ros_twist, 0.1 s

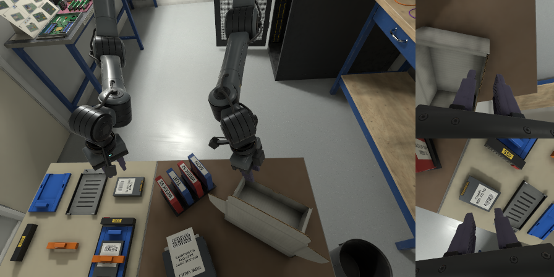R 644 -265 154, 4 -18 -98, 55 -82 17, 32. L 690 146 112, 15 21 -97, -81 59 0, 30. Base. Camera 959 38 710, -57 -2 -82, 9 99 -9

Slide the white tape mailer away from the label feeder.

right_twist: {linear: {x: 0.000, y: 0.001, z: -0.035}, angular: {x: 0.00, y: 0.00, z: 0.00}}
right_gripper: {position: 0.032}
left_twist: {linear: {x: 0.000, y: 0.000, z: -0.033}, angular: {x: 0.00, y: 0.00, z: 0.00}}
left_gripper: {position: 0.030}
cmd_vel: {linear: {x: 0.000, y: 0.000}, angular: {z: 0.00}}
